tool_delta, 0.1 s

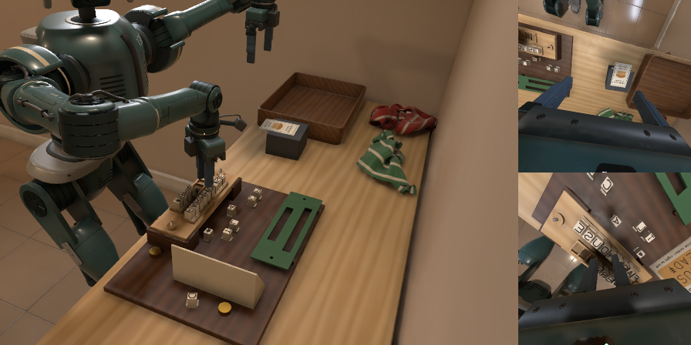R -95 588 851, 0 100 0, 56 0 -83, 26. L 23 380 1168, 0 100 0, 38 0 92, 110. Base. Camera 715, 3 55 83, 100 -6 0

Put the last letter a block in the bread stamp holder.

R519515501500500542500 L500500500
